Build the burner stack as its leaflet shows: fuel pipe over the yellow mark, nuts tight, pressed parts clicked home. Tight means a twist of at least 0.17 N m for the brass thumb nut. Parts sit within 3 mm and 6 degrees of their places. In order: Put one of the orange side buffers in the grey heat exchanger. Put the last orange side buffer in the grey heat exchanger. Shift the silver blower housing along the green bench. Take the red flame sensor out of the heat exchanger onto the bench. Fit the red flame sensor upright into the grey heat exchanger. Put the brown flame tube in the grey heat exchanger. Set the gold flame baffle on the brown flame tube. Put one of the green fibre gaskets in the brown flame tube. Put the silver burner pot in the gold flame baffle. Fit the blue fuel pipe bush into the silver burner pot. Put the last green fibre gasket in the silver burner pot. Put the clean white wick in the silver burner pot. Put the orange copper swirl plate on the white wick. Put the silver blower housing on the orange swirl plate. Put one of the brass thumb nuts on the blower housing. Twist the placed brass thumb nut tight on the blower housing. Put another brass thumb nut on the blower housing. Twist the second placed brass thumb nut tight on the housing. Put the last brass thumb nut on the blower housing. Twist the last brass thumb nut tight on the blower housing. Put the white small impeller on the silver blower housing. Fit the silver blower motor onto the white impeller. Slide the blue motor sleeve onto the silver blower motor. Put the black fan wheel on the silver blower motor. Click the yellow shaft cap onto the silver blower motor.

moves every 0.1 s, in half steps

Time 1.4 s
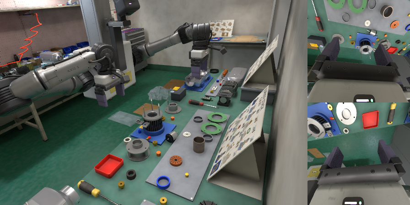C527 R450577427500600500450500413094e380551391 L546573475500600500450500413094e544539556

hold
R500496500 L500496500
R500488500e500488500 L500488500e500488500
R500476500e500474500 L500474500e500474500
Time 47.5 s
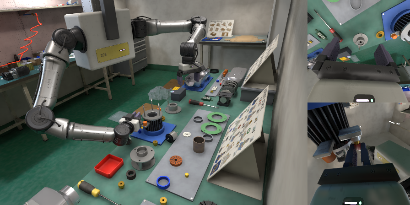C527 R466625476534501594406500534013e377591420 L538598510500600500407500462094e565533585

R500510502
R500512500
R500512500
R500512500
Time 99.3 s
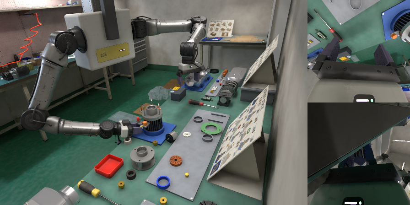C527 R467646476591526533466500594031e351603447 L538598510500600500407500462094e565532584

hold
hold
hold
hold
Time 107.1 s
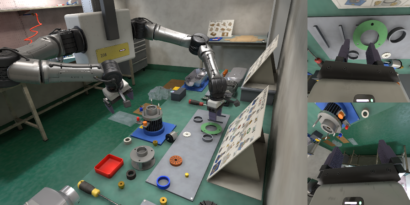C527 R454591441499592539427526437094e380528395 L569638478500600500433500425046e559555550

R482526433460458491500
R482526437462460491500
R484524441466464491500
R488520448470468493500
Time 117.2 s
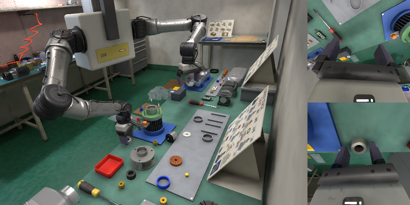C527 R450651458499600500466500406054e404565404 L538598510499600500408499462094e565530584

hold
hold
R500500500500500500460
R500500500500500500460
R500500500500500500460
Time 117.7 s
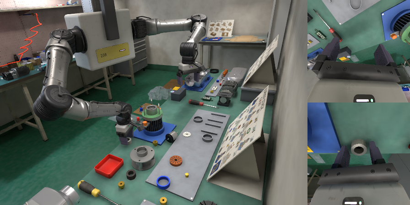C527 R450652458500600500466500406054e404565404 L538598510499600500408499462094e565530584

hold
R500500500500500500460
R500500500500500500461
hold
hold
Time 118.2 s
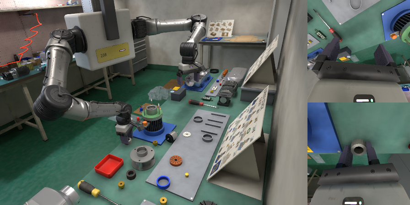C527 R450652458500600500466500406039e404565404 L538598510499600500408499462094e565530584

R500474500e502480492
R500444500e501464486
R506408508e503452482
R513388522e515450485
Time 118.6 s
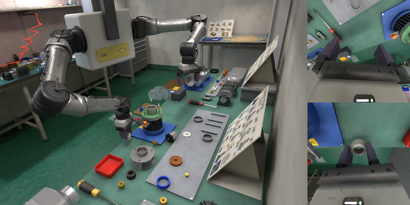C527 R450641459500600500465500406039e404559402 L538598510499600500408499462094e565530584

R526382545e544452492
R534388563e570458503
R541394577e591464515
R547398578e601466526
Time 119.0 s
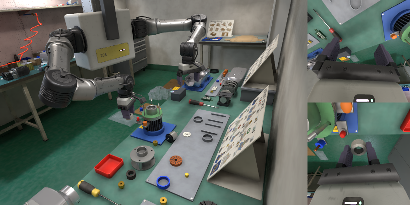C527 R457618470500600500465500406039e417550402 L538598510500600500408499462094e565530584

R559404572e605460534
R576412559
R597438528
R608472500
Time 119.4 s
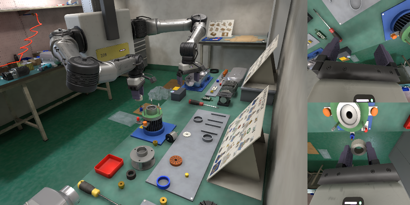C527 R472601481499600500466500406039e436542409 L538598510500600500408500462094e565530584

R584516487
R550550488
R520558495
R506544498
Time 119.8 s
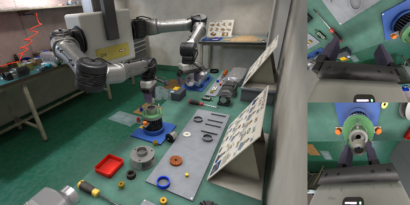C527 R484607479499600500466500406039e440546413 L538598510499600500408500462094e565530584

R502522498
R500508500
R498502500
hold
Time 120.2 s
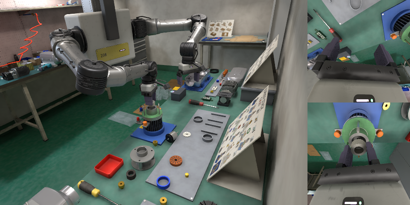C527 R484610479500600500466500406039e440548413 L538598510499600500408499462094e565530584

hold
R500504500
R500508500
R500510500
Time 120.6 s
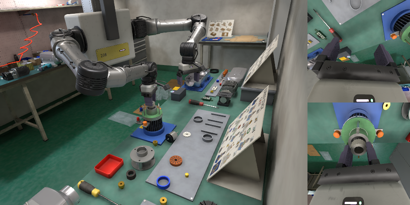C527 R484611479500600500466500406039e440548413 L538598510499600500408499462094e565530584

R500510500
R500510500
R500512500
R500512500
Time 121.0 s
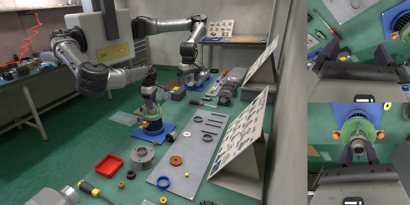C527 R484614479500600500466500406039e440550413 L538598510499600500408499462094e565530584

R500510500
R500510500
R500510500
R500512502
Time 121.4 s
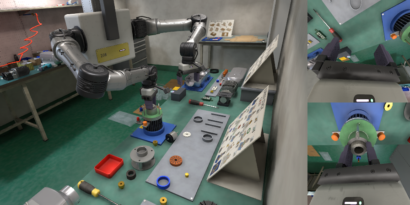C527 R484616479500600500466500406039e440551414 L538598510499600500408499462094e565530584

R500510500e504500504
R500506500
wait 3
R500502500500500500510
R500502500500500500506
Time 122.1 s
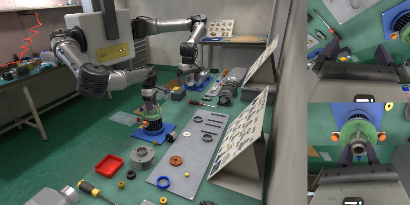C527 R484616479499600500466500406039e440551414 L538598510499600500408499462094e565530584

hold
hold
hold
hold
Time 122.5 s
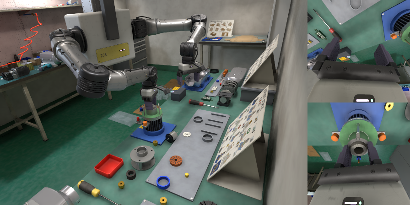C527 R484617479499600500466500406045e440551414 L538598510499600500408499462094e565530584

R500494498
R500474500
R502450496
R507426482
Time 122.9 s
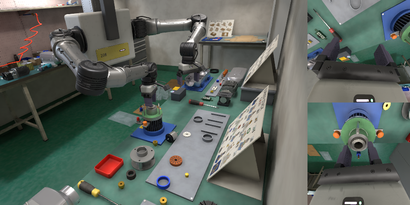C527 R484610479500600500466500406045e440548413 L538598510499600500408499462094e565530584

R517418461500502500500
R529452429500506502500
R538502403500508502525e463484475
R542540390500510500500e461508479
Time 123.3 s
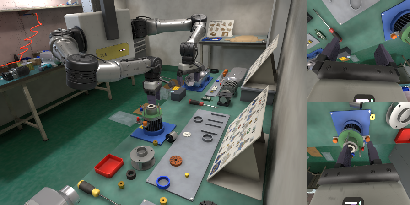C527 R491603463499600500462500408045e435541408 L538598510499600500408499462094e565530584

R542558392500508498500e470520487
R542570398500508500500e480530495
R540576400500508500500e488534500
R539580405500508500500e496538506
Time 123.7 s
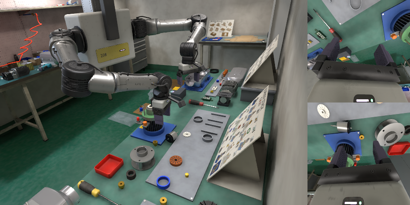C527 R499617442499600501456501410070e430546407 L538598510500600500408500462094e565530584

R537580405498508498500e504538512
R539578407498506498500
R537574413498506498500
R531564425500506498500
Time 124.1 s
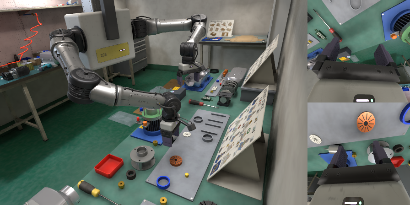C527 R507632423499600501452500412070e432554410 L538598510500600500408500462094e565530584

R524552439500506498500
R518538455
R513526472498502500500
R507514486
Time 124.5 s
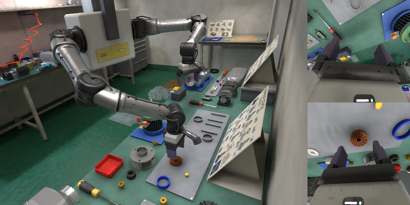C527 R510639415499600501450500414070e436559414 L538598510500600500408500462094e565530584

hold
L500500500
hold
R500504502
R500522502
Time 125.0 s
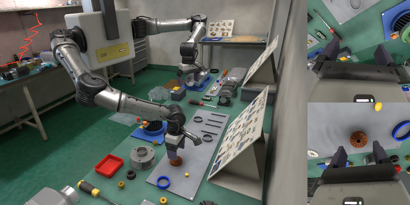C527 R510640415500600500450500414070e436560415 L538598510499600500408499462094e565530584

R502540502
R502546502
R502542502
R500536502e511518516
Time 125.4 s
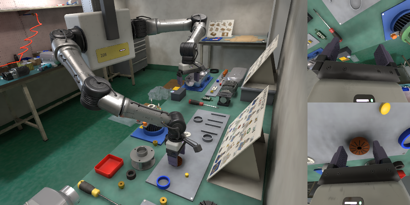C527 R511649415500600500450500413070e438565418 L538598510500600500408499462094e565530584

R500530500e509514514
R500518500e504508508
Re500502502
hold
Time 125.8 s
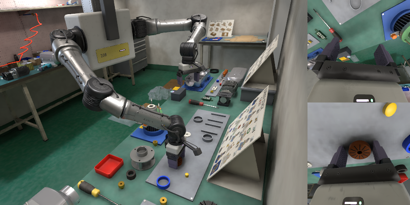C527 R511652415500600500450500413070e439567420 L538598510499600500408499462094e565530584

R500500498500500500460
R500500500500500500460
R500500500500500500460
hold
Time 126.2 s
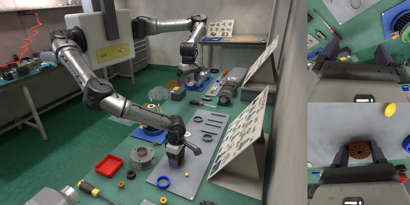C527 R511652415500600500450500413056e439567420 L538598510499600500408499462094e565530584

R500500500500500500460
R500500500500500500490
R500500500500500500490
R500500500500500500490
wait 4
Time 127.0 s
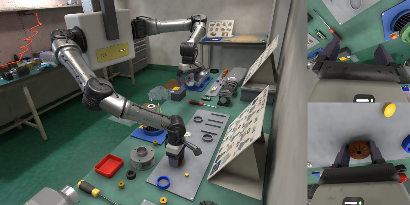C527 R511652415500600500450500413054e439567420 L538598510499600500408499462094e565530584

R500476500
R498448504
R491418522
R480404547e468440453
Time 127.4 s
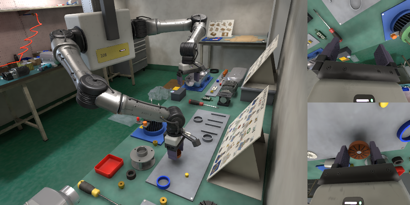C527 R509640418500600500450500413054e436562415 L538598510499600500408499462094e565530584

R471402573500500500500e468438457
R465410589e473446467
R462416599e483454477
R460418602e491458484
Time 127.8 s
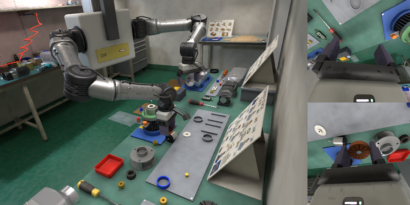C527 R502622437501600499450500414054e431550408 L538598510499600500408499462094e565530584

R460418600e498462490
R460420602e506466496
R460428606e516468501
R456438612
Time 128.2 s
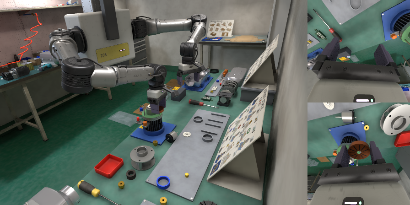C527 R493606457501600500450500414054e431543407 L538598510499600500408499462094e565530584

R456452616
R458472612
R467508585
R480540553
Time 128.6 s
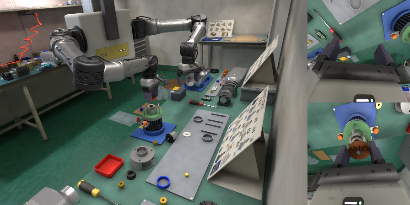C527 R486604477500600500450500414054e439543411 L538598510499600500408499462094e565530584

R491550522
R498540508
R500522500
hold
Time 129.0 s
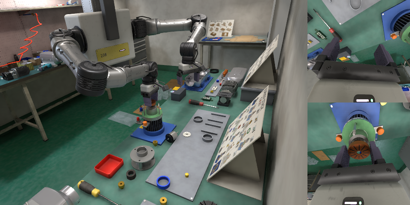C527 R485611479500600500450500414054e440549413 L538598510499600500408499462094e565530584

hold
R500500500
hold
R502504500
R502506500e504496502
R502510500
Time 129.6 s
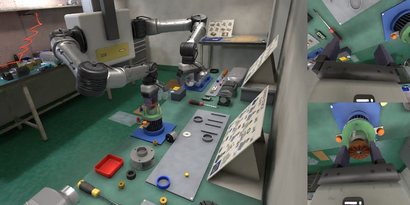C527 R485611479500600500450500414054e440549413 L538598510499600500408499462094e565530584

R500510500
R500512500
R500510500
R500510500
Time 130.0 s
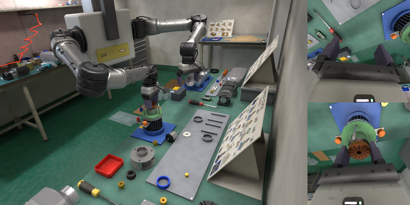C527 R485614479500600500450500414054e440550413 L538598510499600500408499462094e565530584

R500510500
R500512500
R500510500
R500506500
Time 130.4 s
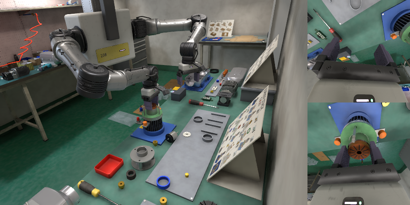C527 R485616479500600500450500414054e440551414 L538598510499600500408499462094e565530584

hold
hold
R500502500500500500510
R500502500500500500507
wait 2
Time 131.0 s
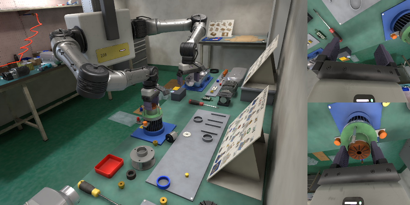C527 R485616479500600500450500413064e440551414 L538598510499600500408499462094e565530584

hold
hold
R500486500
R500462500
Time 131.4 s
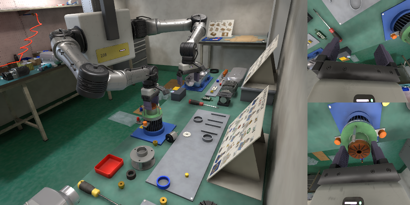C527 R485614479500600500450500413061e440551414 L538598510499600500408499462094e565530584

R497444478500492500500
R488440440500474500500
R478464403500460500500
R474504383500450500500e414470451
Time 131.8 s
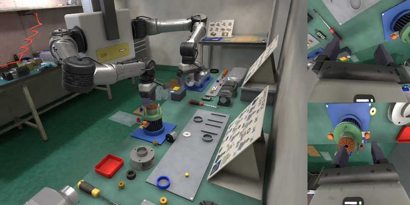C527 R483605465500600500468500405061e432542407 L538598510499600500408499462094e565530584

R474540379500448500500e412488459
R476558381500448500500e419502469
R476568383500450500500e431508479
R476570387498452500500
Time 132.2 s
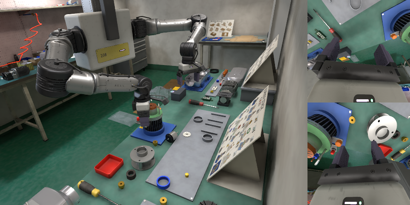C527 R477617440500600501504501400061e415541400 L538598510499600500408499462094e565530584

R478564397498456500500
R481554413500462500500
R486542434500472500500
R490530454498480500500
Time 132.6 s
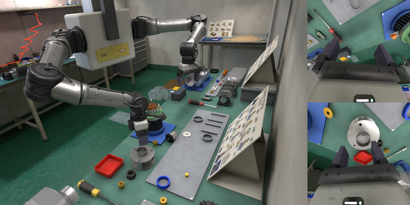C527 R474628424500600501528501404061e406544398 L538598510499600500408499462094e565530584

R497516472498488500500
R500506488
hold
hold
hold
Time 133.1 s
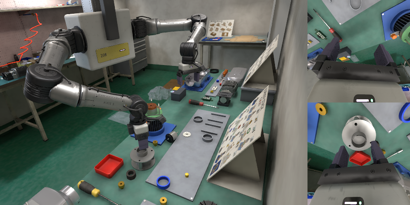C527 R473629421499600500532500405061e406545398 L538598510499600500408499462094e565530584

R500520500
R500540500
R500550502
R500542502500500498500
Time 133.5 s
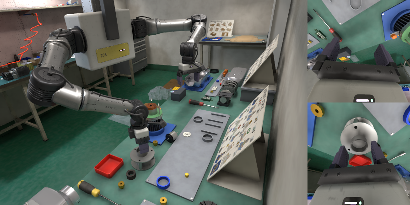C527 R474636422499600500532500405061e407549399 L538598510499600500408499462094e565530584

R500536500
R500530500e510512506
R500518500
R502506500
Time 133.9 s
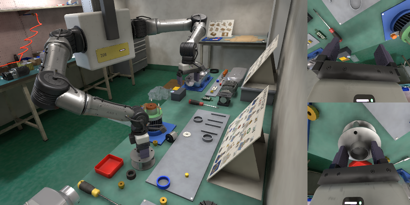C527 R474642422500600500532500405061e408551400 L538598510499600500408499462094e565530584

hold
R500500500500500500460
R500498500500500500460
R500498500500500500460
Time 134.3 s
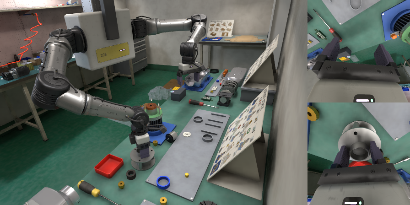C527 R474642422500600500532500405052e408552400 L538598510499600500408499462094e565530584

R500500498500500500460
R500500500500500500460
R500500500500500500490
R500500500500500500490
R500500500500500500490
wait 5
R500478502
R500452508500504500500
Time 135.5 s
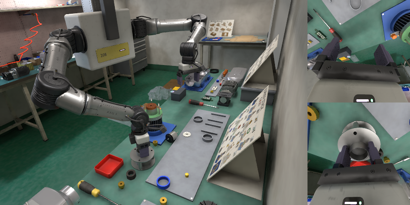C527 R473641422500600500532500405048e408551400 L538598510499600500408499462094e565530584

R507424526500512500500
R512406546500520500500
R516398563500526500500e518454495
R517398571500530500500e524454497
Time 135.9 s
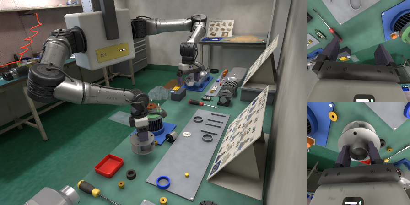C527 R475623430500600500520500402048e408543398 L538598510499600500408499462094e565530584

R517400573500532500500e530458501
R517398575502532500500e536456505
R517400575502532500500
R517402577500532500500
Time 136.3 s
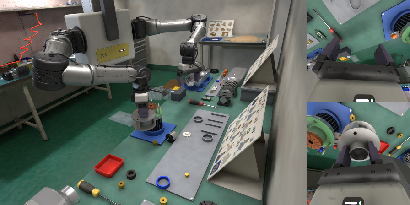C527 R479603445500600500497500400048e415534399 L538598510499600500408499462094e565530584

R519408585500534500500
R521420593500538500500
R522446601500542500500
R522472603500544500500e586492541
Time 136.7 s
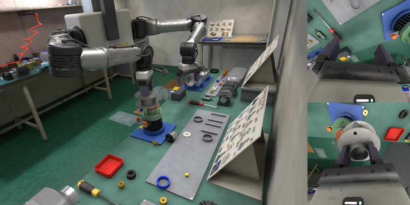C527 R483587464500600499470499405048e429528404 L538598510500600500408499462094e565530584

R519500591502538500500e578502543
R515518570502528500500
R507528538500516500500
R503526514
